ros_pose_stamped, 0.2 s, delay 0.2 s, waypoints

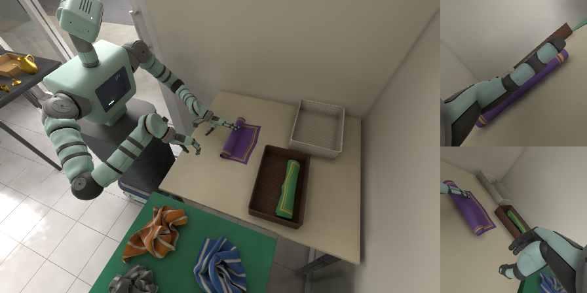R 536 -102 151, 14 3 -99, 97 20 14, 31, tips 13 17 105, 17 61 105, 3 61 105. L 580 154 1, 47 -11 -88, -88 -6 -46, 81, tips 102 -1 27, 22 -120 81, 3 -129 86. Base. Camera 880 -511 838, -28 54 -79, 92 38 -7
right_pose: {position: {x: 0.5355, y: -0.1019, z: 0.1511}, orientation: {x: 0.628, y: 0.775, z: 0.056, w: 0.042}}
right_gripper: {position: 0.0312}
right_thumb: {thumb_x: 0.0130, thumb_y: 0.0175, thumb_z: 0.1049}
right_index: {index_x: 0.0175, index_y: 0.0613, index_z: 0.1055}
right_middle: {middle_x: 0.0035, middle_y: 0.0612, middle_z: 0.1054}
left_pose: {position: {x: 0.5801, y: 0.1543, z: 0.0014}, orientation: {x: -0.696, y: 0.674, z: -0.214, w: 0.125}}
left_gripper: {position: 0.0806}
left_thumb: {thumb_x: 0.1024, thumb_y: -0.0009, thumb_z: 0.0267}
left_index: {index_x: 0.0225, index_y: -0.1204, index_z: 0.0809}
left_middle: {middle_x: 0.0033, middle_y: -0.1287, middle_z: 0.0859}
base: {forward: 0.0000, left: 0.0000, turn_left: 0.000}

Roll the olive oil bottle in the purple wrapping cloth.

right_pose: {position: {x: 0.5358, y: -0.1016, z: 0.1509}, orientation: {x: 0.629, y: 0.774, z: 0.052, w: 0.040}}
right_gripper: {position: 0.0306}
right_index: {index_x: 0.0174, index_y: 0.0613, index_z: 0.1055}
right_middle: {middle_x: 0.0038, middle_y: 0.0606, middle_z: 0.1054}
left_pose: {position: {x: 0.5800, y: 0.1537, z: -0.0091}, orientation: {x: -0.696, y: 0.674, z: -0.214, w: 0.125}}
left_thumb: {thumb_x: 0.1026, thumb_y: -0.0002, thumb_z: 0.0265}
left_index: {index_x: 0.0226, index_y: -0.1204, index_z: 0.0809}
left_middle: {middle_x: 0.0034, middle_y: -0.1292, middle_z: 0.0853}
base: {forward: -0.0003, left: 0.0001, turn_left: 0.001}
